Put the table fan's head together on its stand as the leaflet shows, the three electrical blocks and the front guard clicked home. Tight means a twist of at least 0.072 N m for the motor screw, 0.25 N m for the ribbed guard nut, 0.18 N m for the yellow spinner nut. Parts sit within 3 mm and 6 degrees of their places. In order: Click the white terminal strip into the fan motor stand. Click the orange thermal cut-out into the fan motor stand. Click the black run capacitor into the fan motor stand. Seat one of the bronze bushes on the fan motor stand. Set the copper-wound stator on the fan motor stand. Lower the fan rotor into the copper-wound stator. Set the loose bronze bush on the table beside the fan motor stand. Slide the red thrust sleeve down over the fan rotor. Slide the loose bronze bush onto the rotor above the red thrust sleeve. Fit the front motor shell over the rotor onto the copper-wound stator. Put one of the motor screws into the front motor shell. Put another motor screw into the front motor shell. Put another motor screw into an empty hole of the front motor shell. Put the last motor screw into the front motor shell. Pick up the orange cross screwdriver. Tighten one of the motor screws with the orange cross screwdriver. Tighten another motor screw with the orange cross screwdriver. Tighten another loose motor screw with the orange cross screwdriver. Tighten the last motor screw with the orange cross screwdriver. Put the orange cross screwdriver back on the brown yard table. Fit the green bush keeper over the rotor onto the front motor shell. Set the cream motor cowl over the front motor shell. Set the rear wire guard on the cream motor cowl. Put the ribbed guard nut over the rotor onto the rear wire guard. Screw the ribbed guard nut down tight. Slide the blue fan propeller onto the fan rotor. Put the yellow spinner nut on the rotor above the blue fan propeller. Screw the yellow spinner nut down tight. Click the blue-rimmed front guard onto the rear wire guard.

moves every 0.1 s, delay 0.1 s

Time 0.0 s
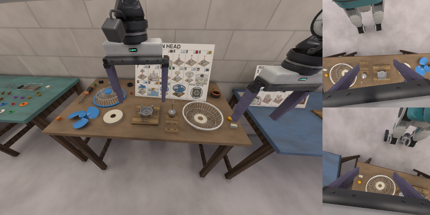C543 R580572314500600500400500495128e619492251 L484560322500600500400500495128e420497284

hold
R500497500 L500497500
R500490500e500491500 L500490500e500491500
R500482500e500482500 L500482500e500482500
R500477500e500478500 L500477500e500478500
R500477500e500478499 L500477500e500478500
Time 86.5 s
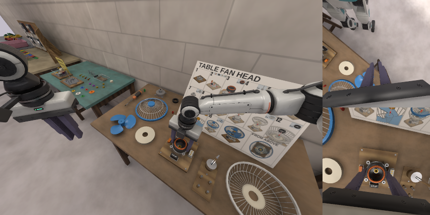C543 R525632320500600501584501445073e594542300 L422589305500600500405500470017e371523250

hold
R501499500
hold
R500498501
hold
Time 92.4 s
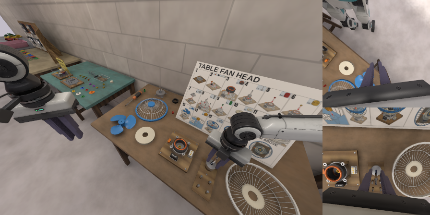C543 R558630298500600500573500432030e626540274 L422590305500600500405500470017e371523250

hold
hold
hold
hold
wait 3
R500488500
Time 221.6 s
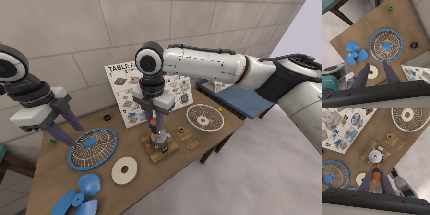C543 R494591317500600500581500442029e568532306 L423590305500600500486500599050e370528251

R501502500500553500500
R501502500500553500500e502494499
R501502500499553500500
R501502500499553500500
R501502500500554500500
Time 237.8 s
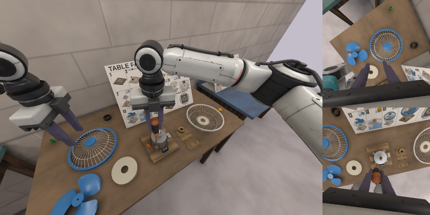C543 R494591317500600500598500519029e567535306 L423589305500600500487500599050e370528251

R500503500
R500502500
Re500498500
hold
hold
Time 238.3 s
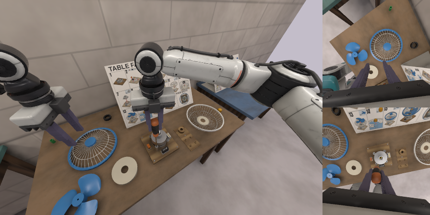C543 R494592317500600500598500519029e567535307 L423590305500600500487500599050e370528251

R500502500500523500500
R500502501500546500500
R500502501500554500500e503497499
R501502501500554500500
R501502500500555500500
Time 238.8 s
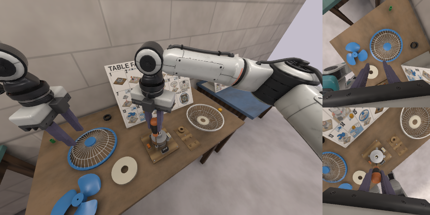C543 R494591317500600500591500458029e568533307 L423589305500600500486500599050e370527251

R501502500500555500500
R501502500500555500500e501496500
R501502500500555500500
R501502500499555500500
R501502500499551500500
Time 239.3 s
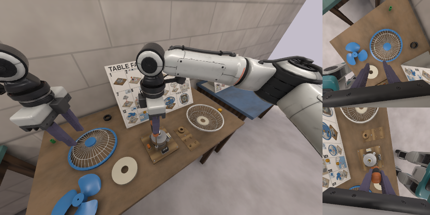C543 R494592317499600501511501401029e568533306 L423590305500600500487500599050e370528251

R501502500499532500500
R501502500499512499500
hold
hold
R501490499500501500500
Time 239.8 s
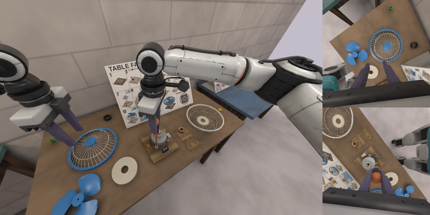C543 R494592317500600500474500404029e569533306 L423590305500600500487500599050e370528251

R501480500500498500500e498487499
R501473500499485499500e498483498
R502479500499471499500
R504488503500464500500
R508490505500462500500
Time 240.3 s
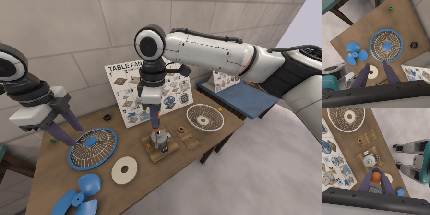C543 R496582318500600500509500400029e569528306 L423589305501600500486500599050e370528251

R510493505500461500500
R511495506501461500500
R511497507501462500500
R512499507500462500500e509494498
R512500507500462500500e510489497
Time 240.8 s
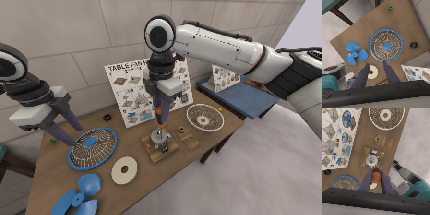C543 R501580321500600500573500432029e573528305 L423589305501600500487500599050e370528251

R511500507500461500500e511494497
R511503507500461500500
R511505507500462500500
R510507505500462500500
R507509504500462500500
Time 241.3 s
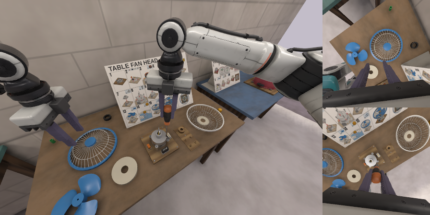C543 R507581325500600500600500490029e577528304 L423590305500600500487500599050e370528251

R504512503500464500500
R502512502500469500500e503506500
R501508501500481500500
R501502500
R500500499500499500500
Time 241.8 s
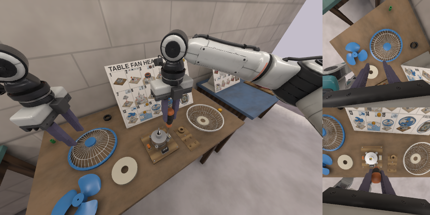C543 R508587326500600500591500541029e579533305 L423590305500600500486500599050e370528251

hold
hold
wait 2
R500504501
R500508501
R500509501
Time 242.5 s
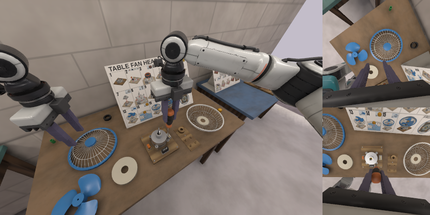C543 R508588326500600500591500541029e579533305 L423590305500600500486500599050e370528251

R500507500
R500505500
R500504500
hold
hold
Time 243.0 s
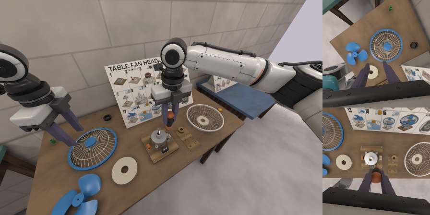C543 R508591326500600500591500541029e580535305 L423590305500600500486500599050e370528251

R500502500500522500500
R500502500500544500500
R500502500500552500500e502496499
R500502500500552500500
R500502500500553500500
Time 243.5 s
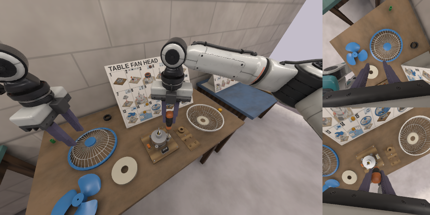C543 R508591326500600500598500481029e580534305 L423589305500600500486500599050e370528251

R500502500500553500500
R500502501500553500500
R500502501500553500500e500498500
R500502500500553500500
R501502500500553500500
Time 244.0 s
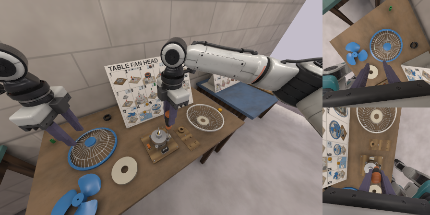C543 R508591326500600500538500408029e580533305 L423589305500600500487500599050e370528251

R501502500500553500500e502496499
R501502500500553500500
R500502500500553500500
R500502500500553500500
R500502500499553500500e499496500
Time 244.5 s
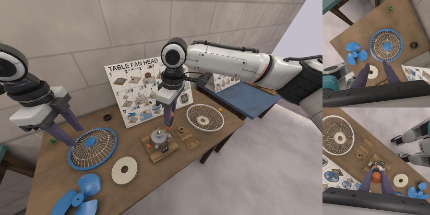C543 R509591326500600501444500417029e580532304 L423589305500600500487500599050e370528251

R501502500500553500500
R500502499500553500500
R501502500500553500500
R500502500499553500500e501496499
R500501500500553500500
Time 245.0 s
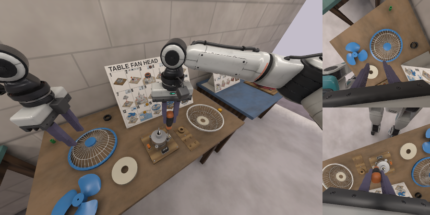C543 R509591326500600500400500501029e580531304 L423590305500600500487500599050e370528251

R500502499500553500500
R500502499500553500500
R500502500500553501500e501495499
R500501500500552501500
R500502500500552500500
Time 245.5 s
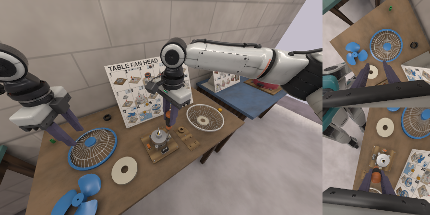C543 R509591326500600500446500584029e580528304 L423589305500600500486500599050e370528251

R500501500500549500500
R500498500500531500500
R500495500500508500500
R500495500500480500500e501496499
R500498500500458500500e500500500
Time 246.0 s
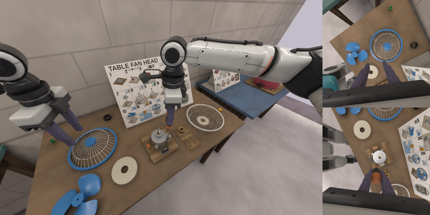C543 R509590326500600500494500600029e580526303 L423589305500600500487500599050e370528251

R500500500500449500500
R500500500500448500500
R501500500500448500500e502503500
R500500500500447500500
R500500500500447500500
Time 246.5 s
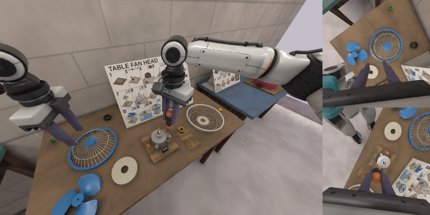C543 R509590326500600500415500553029e580528304 L423589305500600500487500599050e370528251

R500500501500448500500
R500499501500448500500e500501500
R500500500500447499500
R500500500500447499500
R500500500500448500500
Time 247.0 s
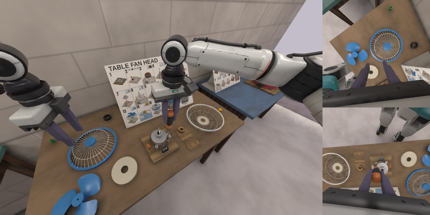C543 R509590326500600500409500458029e580530304 L423589305500600500486500599050e370528251

R499500500500448500500e501502500
R500499500500447500500
R500499500500447500500
R500500500500448500500
R499500500500448500500e500501500
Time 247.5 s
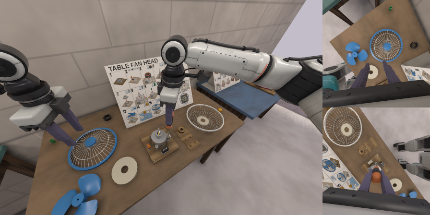C543 R509590326500600500485500401029e580532304 L423590305500600500487500599050e370528251

R499500500500447500500
R499500500500447500500
R500500500500448500500
R500500500500448500500e500500500
R500500499500447500500
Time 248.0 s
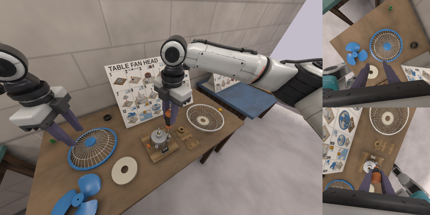C543 R508590326500600500574500433029e579534305 L423589305500600500487500599050e370528251

R500499500500447500500
R500500500500451500500
R500502500500470501500
R500503499500489501500
R500503500
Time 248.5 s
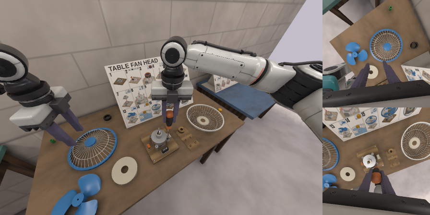C543 R508591326500600500600500504029e580535305 L423590305500600500487500599050e370528251

R500503500
hold
hold
R500502500500522500500e499495500
R500502500500544500500
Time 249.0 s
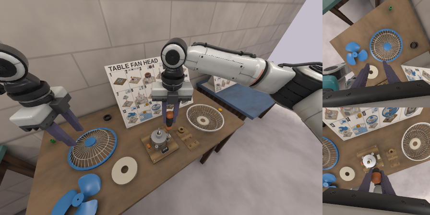C543 R508591326500600500600500500029e580536305 L423590305500600500487500599050e370528251

R500502500500553500500
R500502501500553500500
R500502501500553500500
R500502500500554500500e500498500
R500502500500554500500
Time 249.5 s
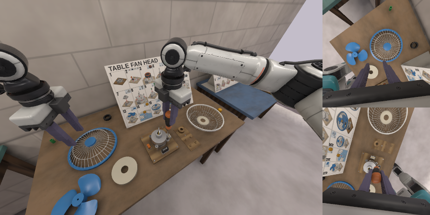C543 R508591326500600500557500418029e580534305 L423589305500600500486500599050e370528251

R501502500500553500500
R501502500500553500500e502496499
R501502500500553500500
R500502500500553500500
R500502500499554500500
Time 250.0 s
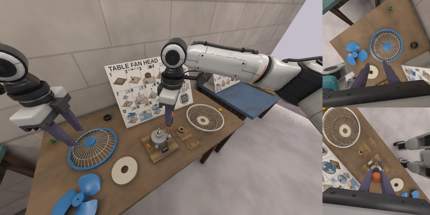C543 R509591326500600501462501407029e580532304 L423589305500600500487500599050e370528251

R501502500499554500500
R501502499500553500500e502496499
R500502499500553500500
R500502500500553500500
R500502500499553500500
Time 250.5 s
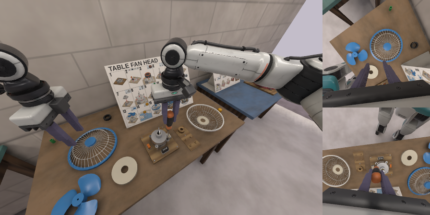C543 R509591326500600501400501491029e580531304 L423589305500600500486500599050e370528251

R500502500500554501500e502496499
R500502499500554500500
R500502499500553500500
R500502500500553501500
R500502500500553501500e502496499
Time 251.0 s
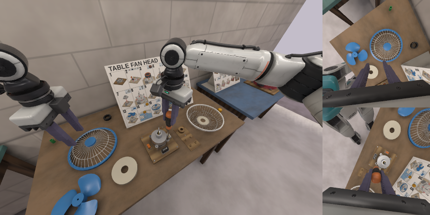C543 R509591326500600500438500578029e580529304 L423589305500600500487500599050e370528251

R500502500500553501500
R499501500500550500500
R499498500500532500500
R500495500500508500500
R500495500500480501500
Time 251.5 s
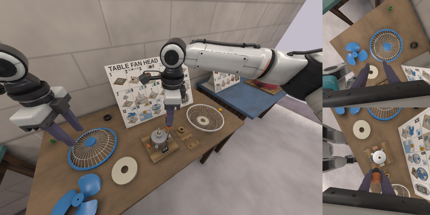C543 R509591326501600500500500600029e580528304 L423590305500600500487500599050e370528251

R500498500500458501500e501501500
R501500500500449500500
R501500500500448499500
R500500500500448500500
R500500501500448500500e501503500
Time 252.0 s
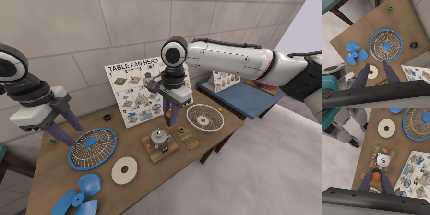C543 R509590326500600500428500569029e580529304 L423590305500600500487500599050e370528251

R501500500500448500500
R500499500500447500500
R500500500500447500500e498502501
R500500501500448500500
R500500501500448500500
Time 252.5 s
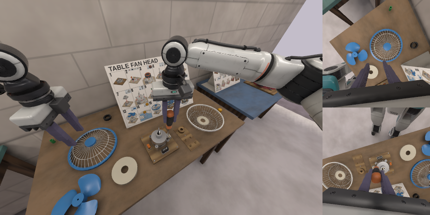C543 R509590326500600500403500477029e580531304 L423590305500600500486500599050e370528251

R499500500500447500500
R499500500501447500500e500501500
R500499500501448500500
R500499500500448500500
R500500500500447500500
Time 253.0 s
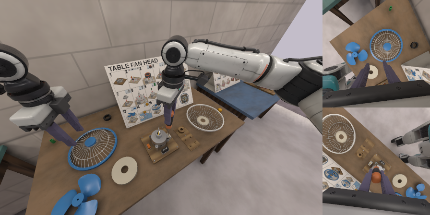C543 R509590326500600500465500406029e580532304 L423590305500600500487500599050e370528251

R499500500500447500500e500501500
R500500500500448500500
R500500500501448500500
R500500500501447500500e500500500
R500500500500447500500
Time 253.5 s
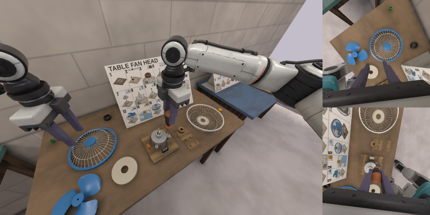C543 R509590326500600500559500419029e580534305 L423589305500600500486500599050e370528251

R499499499500448500500
R500500499500448500500
R500500500500451500500
R500502500500469500500e500499500
R500503500
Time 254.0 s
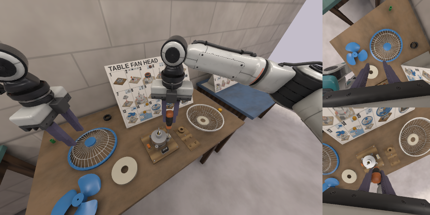C543 R508590326500600500600500499029e579535305 L423589305500600500487500599050e370528251

R500503500
R500503500500500500500
R500502500
hold
hold
R500502500500522500500
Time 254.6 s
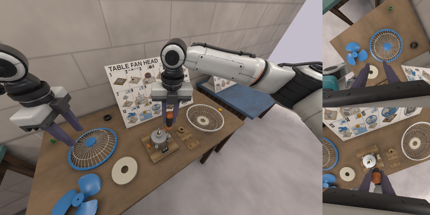C543 R508591326500600500600500503029e580535305 L423590305500600500487500599050e370528251

R500502500500544500500
R500502500500552500500
R500502500500553500500e500498500
R500502500500554500500
R500502500500553500500
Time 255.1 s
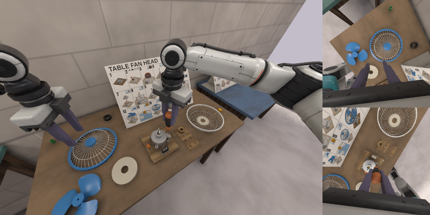C543 R508592326500600500571500430029e580536305 L423590305500600500486500599050e370528251

R501502500500553500500e502497499
R501502500500553500500
R501502500500553500500
R500502500500553500500
R500502500499554500500
